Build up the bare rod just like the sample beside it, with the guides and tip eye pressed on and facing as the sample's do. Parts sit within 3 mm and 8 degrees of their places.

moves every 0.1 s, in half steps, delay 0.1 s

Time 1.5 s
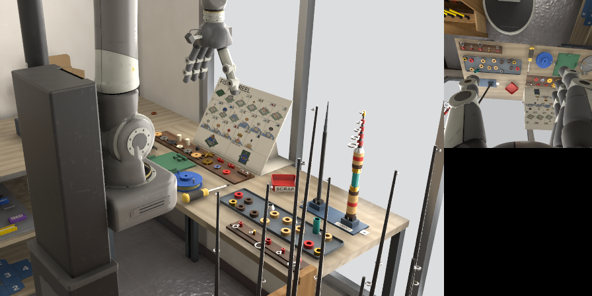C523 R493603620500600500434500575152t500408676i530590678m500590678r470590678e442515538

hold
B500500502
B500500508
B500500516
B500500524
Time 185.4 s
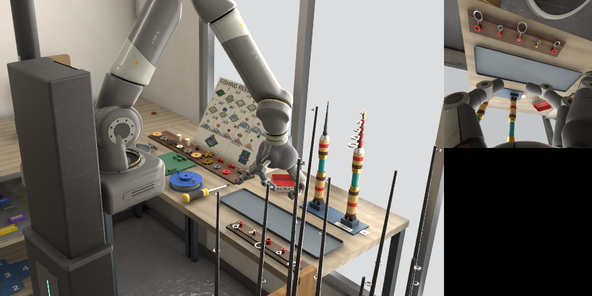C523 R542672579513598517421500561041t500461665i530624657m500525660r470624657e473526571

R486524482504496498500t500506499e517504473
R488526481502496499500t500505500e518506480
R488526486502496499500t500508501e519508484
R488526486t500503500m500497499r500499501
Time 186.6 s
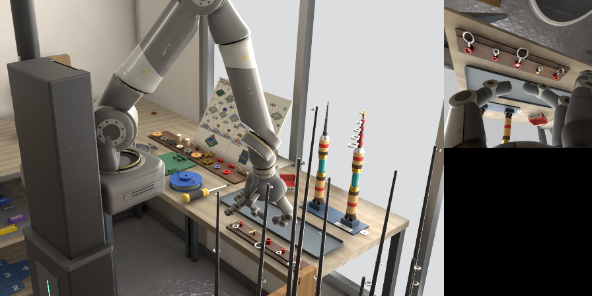C523 R534691570515597521417500556020t500476657i530620661m500520660r470624657e488533558

R497532499
R497530499
R499522498
R500510500e510508477
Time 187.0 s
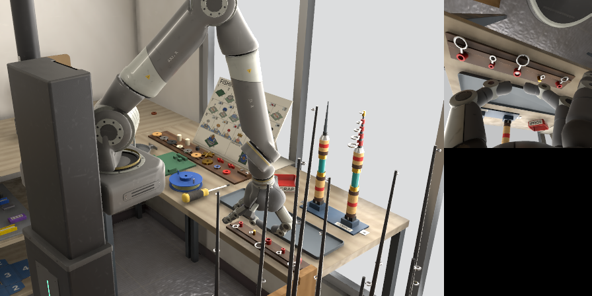C523 R534698569514597521417500555020t500477658i530624657m500521660r470625657e494538553

Re502502484
hold
hold
R500512500
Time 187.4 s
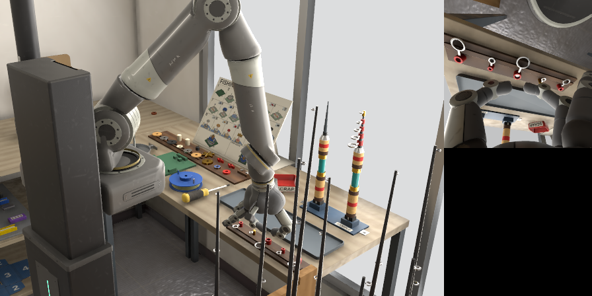C523 R534700569514597521417500555020t500477658i530624658m500521660r470625657e495539550

R499526498e524520473
R501528497e525524470
R502524499e521522476
R500514500e512514487
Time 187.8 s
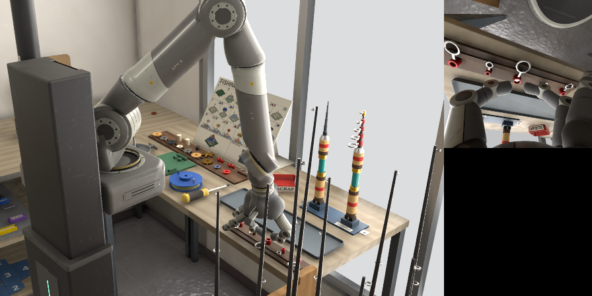C523 R534704569514597521417500555020t500477658i530624658m500521660r470625657e499542546

Re503504497
hold
hold
Rt500505500i500501499m500496500
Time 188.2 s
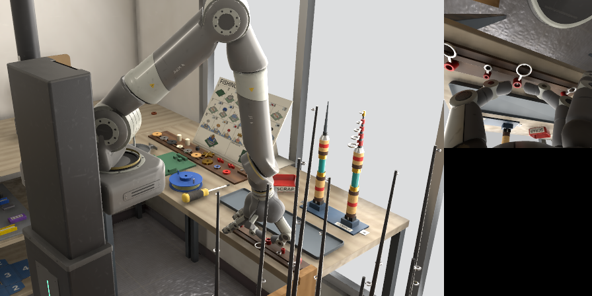C523 R534706569514597521417500555020t500477658i530624658m500521660r470625657e500544544

Rm500495500
Rt500505500
Rt500504500m500495500
Rt500503500m500495500
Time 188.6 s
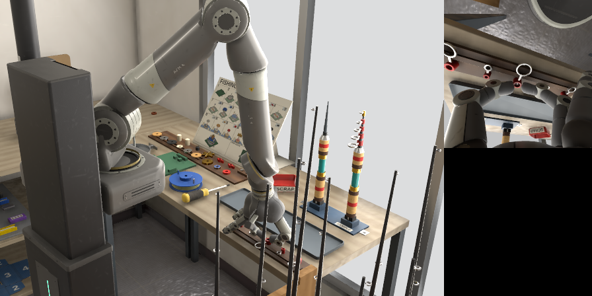C523 R534706569514597521417500555012t500481658i530623659m500516660r470625657e500544544

Rt500498500m500495500
Rt500500499m500498499
Rt500502498i500499500m500496497r500496504
Rt500505497i500495504m500494495r500493506
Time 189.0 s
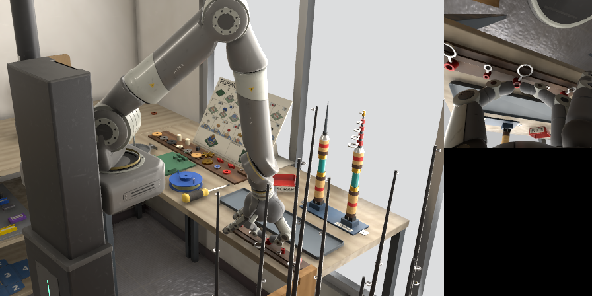C523 R534706569514597521417500555009t500481658i530623659m500513661r470625657e500544544

Ri500492507m500493495r500493506
R500498500t500506497i500493506m500492496r500492506
R500482500i500494504r500492506
R501464502r500492506
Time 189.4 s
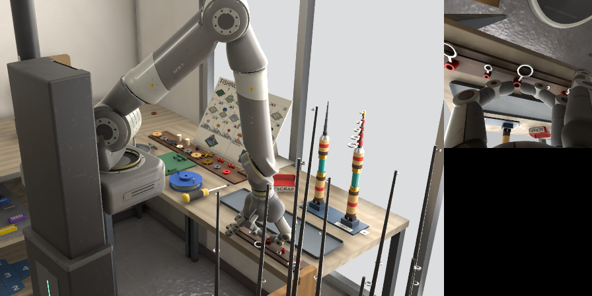C523 R534706569514597521417500555009t500481658i530613667m500514659r470616664e500544545

R499452503i500497502r500492505
R502444504r500492505
R509432511r500492505
R516420524i500503498r500492505
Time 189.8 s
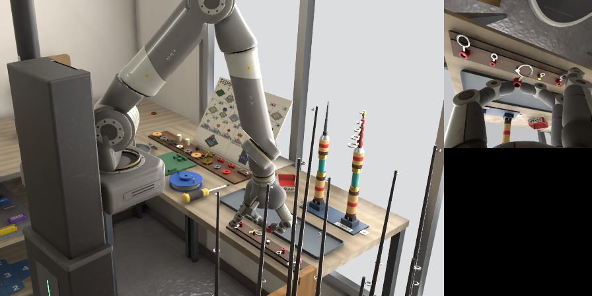C523 R534696569514597522417500555009t500481658i530605672m500514660r470608670e492536554

R523416536500500500500
R531416544
R536416546
R537416548
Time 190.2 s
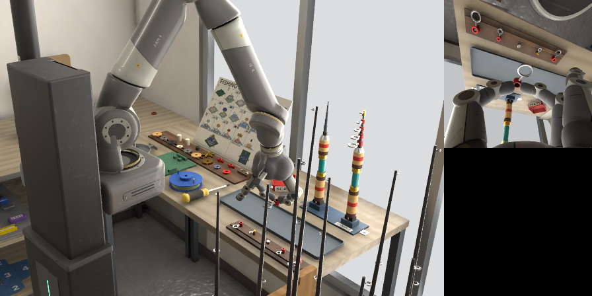C523 R539678576515596522416500555009t500481658i530605672m500514660r470600674e477527566

R537414548
R537414548e462484503
R535414548
R535416548
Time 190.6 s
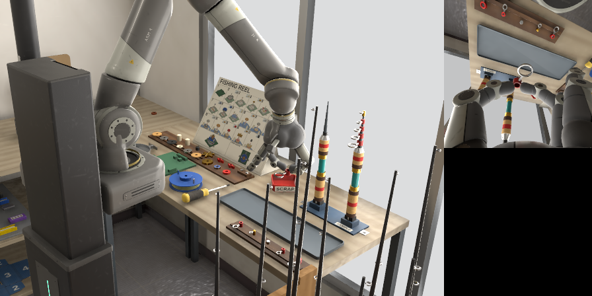C523 R548656588514597522416500555009t500481658i530606672m500514660r470600675e467523569

R536416550
R537416548
R537414548
R537414548
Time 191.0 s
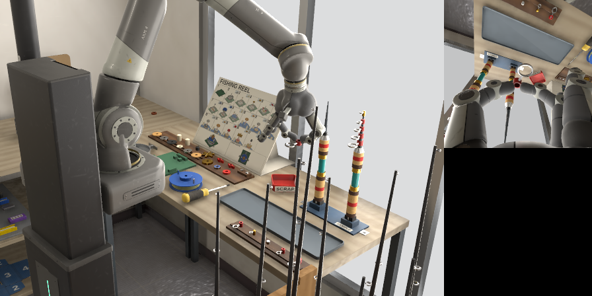C523 R556637598514597521417500555009t500481658i530606672m500514660r470600675e462521570

R535416548
R537418548
R542428550
R548442554
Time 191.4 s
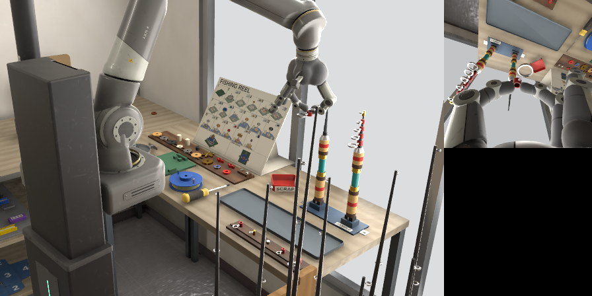C523 R564619609514597522417500555009t500481658i530606672m500514660r470600675e462522572

R553462556
R554480553
R548494543
R536502531
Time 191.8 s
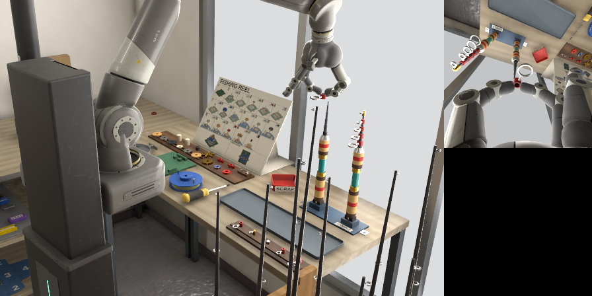C523 R576611620514597521417500555009t500481658i530606672m500514660r470600675e471527579

R520504518
hold
hold
hold
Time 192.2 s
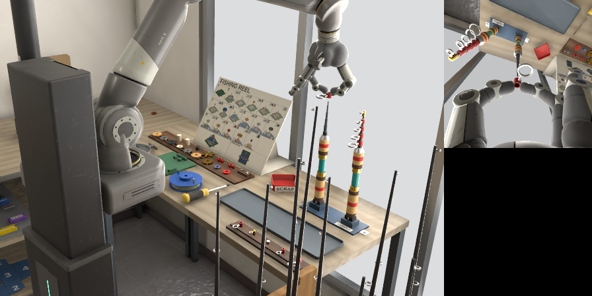C523 R580612623514597522417500555009t500481658i530606672m500514660r470600675e476531583

R500502500499496498500
R500506500499492498500
R499506498499492498500
R499508498499492498500
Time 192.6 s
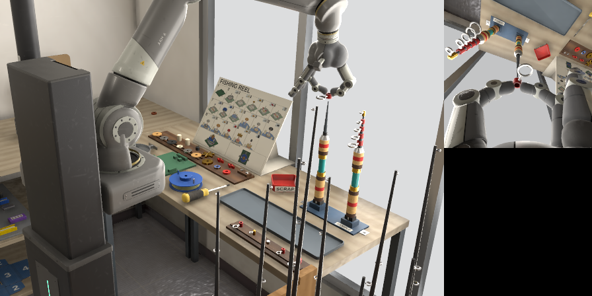C523 R579612623514597522415501553009t500481658i530606672m500514660r470600675e475530583

R500512500497494499500
R500516500497496499500
R500522500e504502494
R499526498e505502496
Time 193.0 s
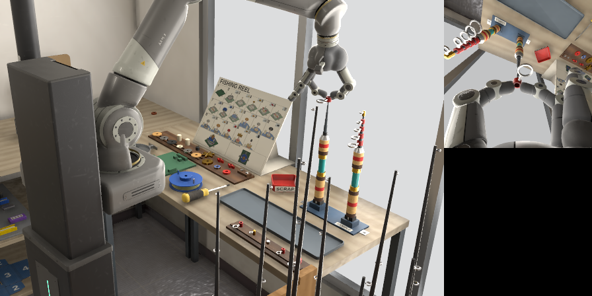C523 R580615623514597521413502549009t500481658i530606672m500514660r470600675e476531583

R501536497
R498548501
R499554503
R500552500
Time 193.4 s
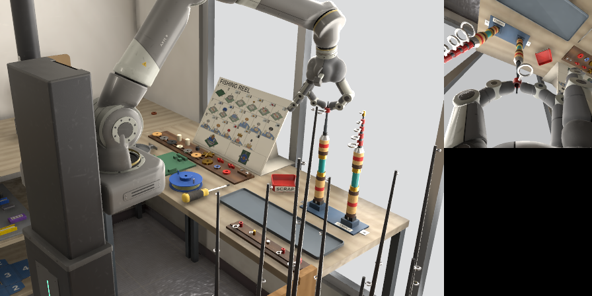C523 R579623623514597521413502548009t500481658i530606672m500514660r470600675e477532583

R500552500
R500548500
R500536500
R499524498
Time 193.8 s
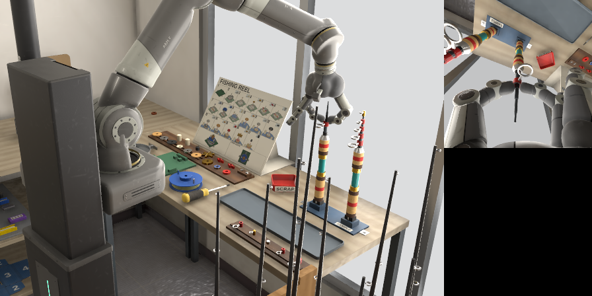C523 R579636623514597521413502548009t500481658i530606672m500514660r470600675e480534585

R499520498
R500518500
R501510502
R500504500m500492497
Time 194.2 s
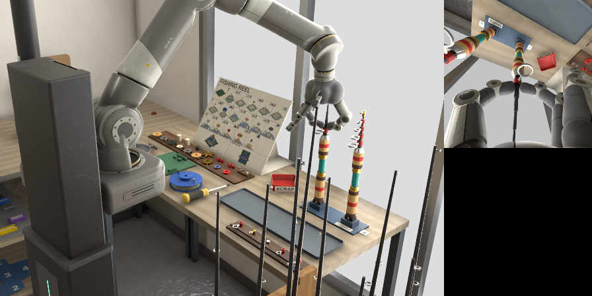C523 R580639623514597521413502549009t500482658i530606672m500514660r470600675e481535586

hold
hold
R500504500500498500500t500510494i500504497m500486493r500502499
R500506500500496500500t500516490i500505497m500477486r500502498
R500512500t500518489i500504497m500474484r500501499
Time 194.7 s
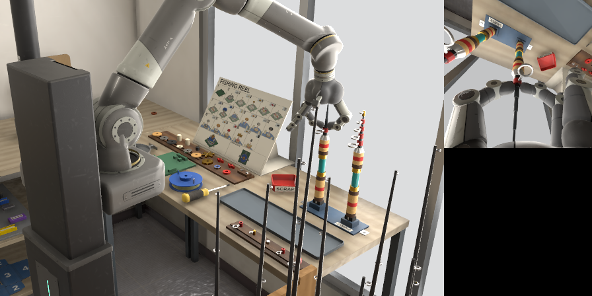C523 R580639623515597521412503548009t500482658i530606672m500514660r470600675e481535586

R501518502i500503498r500499500
R501524502r500496502
R501530502r500495502
R501534502i500502498m500473482
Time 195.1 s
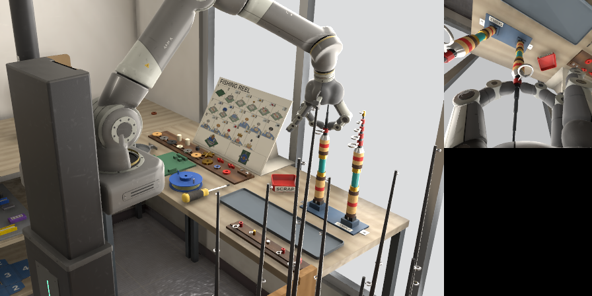C523 R580640623515596522412503547009t500482657i530606672m500515659r470599674e481535586

R500536500r500496501
R498538501
R499534503
R498524501
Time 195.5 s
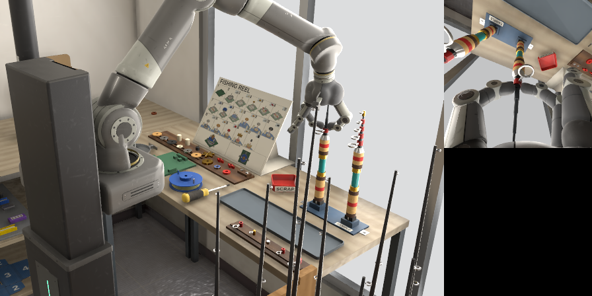C523 R580640623516596522412504547010t500482656i530602674m500515658r470594676e481536586

R498514501
R498506501
R500498500
R500494500
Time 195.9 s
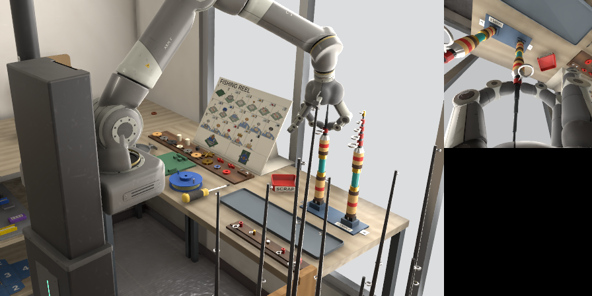C523 R580640623515597521412503547009t500482657i530602674m500515659r470594676e481536586

R500492500
R499492498
hold
R500498500
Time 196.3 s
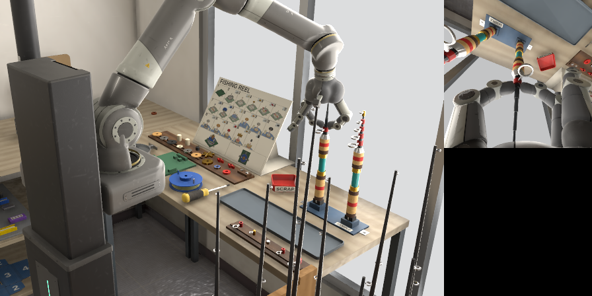C523 R580639623514597521412503547009t500482658i530602674m500514660r470594676e481535586

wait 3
R500502500
R502506499
hold
hold
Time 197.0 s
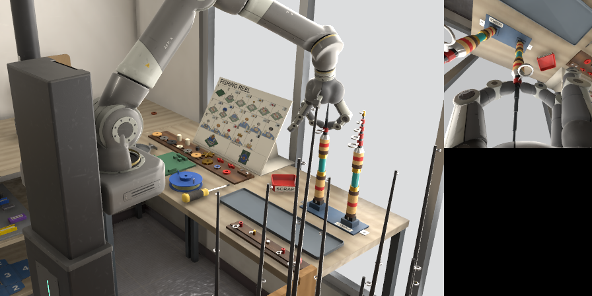C523 R580639623514597521412503547009t500482658i530602674m500514660r470594676e481535586

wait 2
Rt500513492i500505497m500479487
Rt500505497i500502499m500492496
Rt500499500i500501500m500501500
Rt500498500m500502500
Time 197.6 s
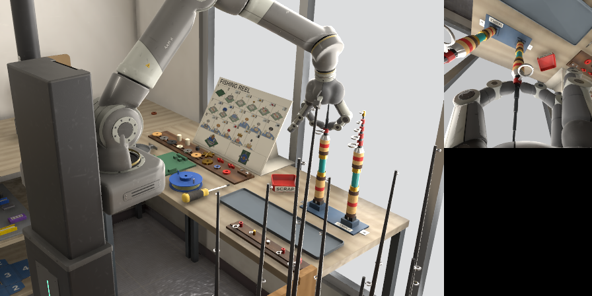C523 R580640623514597521412503547009t500482658i530603674m500514660r470594676e481535586

Rt500496500m500504500
Rt500495500i500499501m500505500
Rt500495500i500511493m500505500r500514493
Rt500497500i500512492r500517491
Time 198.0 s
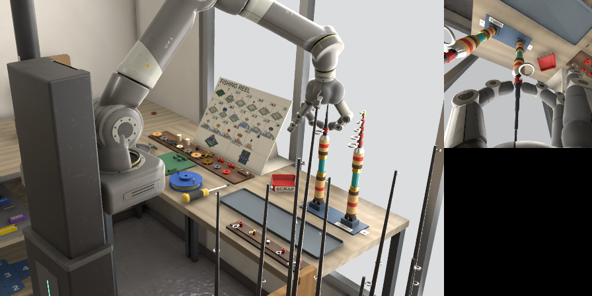C523 R580639623514597521412503547013t500480658i530602674m500516660r470594676e481535586

Rt500499500i500517487r500521488
Ri500511491r500515490
Ri500506495r500512491
Rr500509493
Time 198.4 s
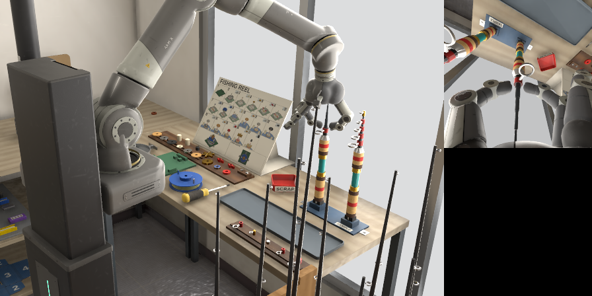C523 R580639623514597521412503547020t500477658i530615665m500521660r470615665e481535586

R499498498i500506496r500507495
R494482490e494490485
R486468476
R475472450i500507494
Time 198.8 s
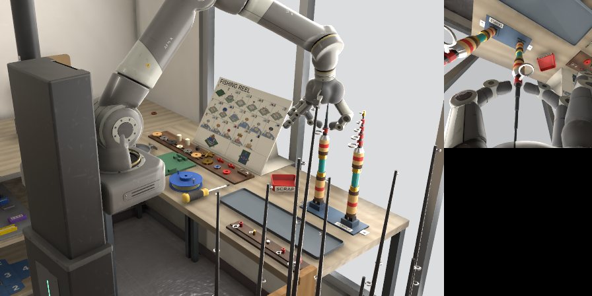C523 R579638622514597521412502547021t500477658i530618663m500521660r470624657e480535585

R467492429
R467518419
R469540418501502502500
R472558421
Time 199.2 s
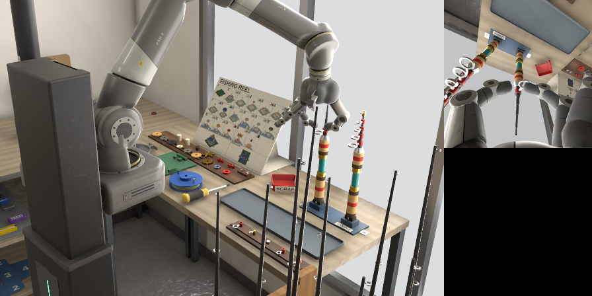C523 R573636608515597522412503547021t500477658i530625657m500521660r470625657e474528578

R476568421501504502500
R477570423
R477570423
R477570423498504501500e524506475
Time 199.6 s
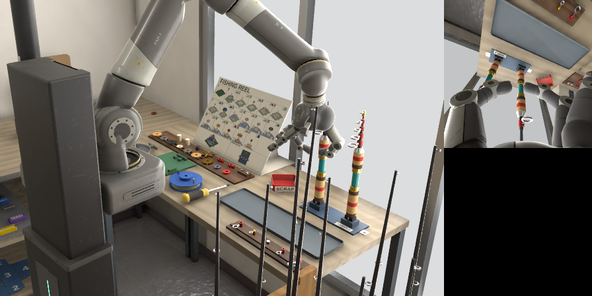C523 R568648593514596522413502549021t500477658i530625657m500521660r470625657e476528573

R477570423
R476570421501504502500
R475570424
R477570423500504500500
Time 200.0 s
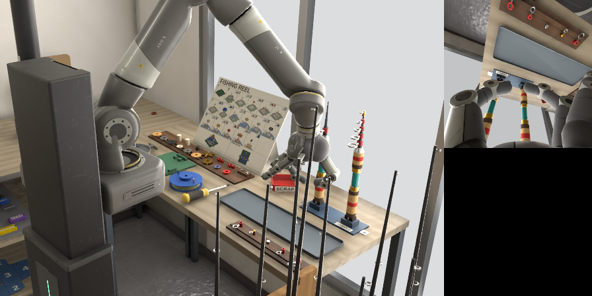C523 R562664576514597522414501551021t500477658i530625657m500521660r470624657e482530567

R475570424500504500500
R477570423
R478570425500504500500
R480572435
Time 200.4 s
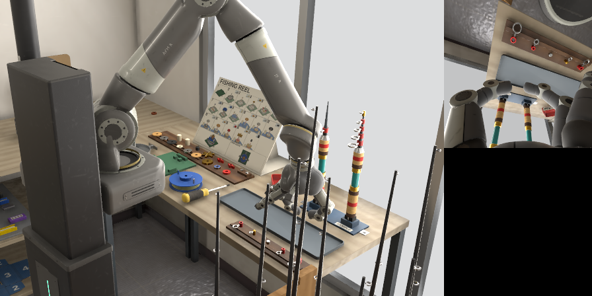C523 R557680559514597522415500553021t500477658i530625657m500521660r470624657e491535559

R483570449500502500500
R492560469e535534460
R497546486
R498524496
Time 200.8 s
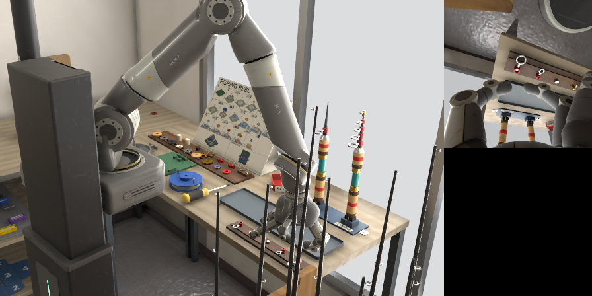C523 R553697546514597522416500555021t500477658i530625657m500521660r470624657e500543549

hold
hold
hold
R501514502
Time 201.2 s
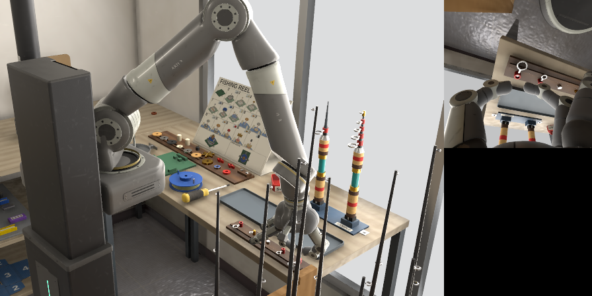C523 R553700545514597522416500555021t500477658i530625657m500521660r470624657e502545548

R501526502
R500528500
R500524500
R501514502
